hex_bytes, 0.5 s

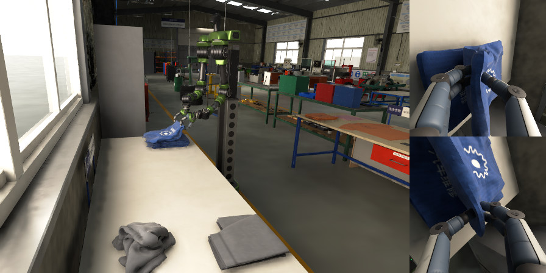R -241 585 2420, -63 68 -38, -75 -66 6, 3, tips 0 -10 142, 12 10 145, -12 11 145. L -174 584 2235, -64 70 -31, -71 -70 -8, 3, tips 0 9 142, 12 -10 145, -12 -12 145. Base. Camera 746, 1 28 96, 100 -3 0

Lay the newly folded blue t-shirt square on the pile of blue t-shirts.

72A5CC8A77C181F7E7FFF80080080080080080080080080078D5AB8B87C981F7EFFFF800800800800800800800800800800800800
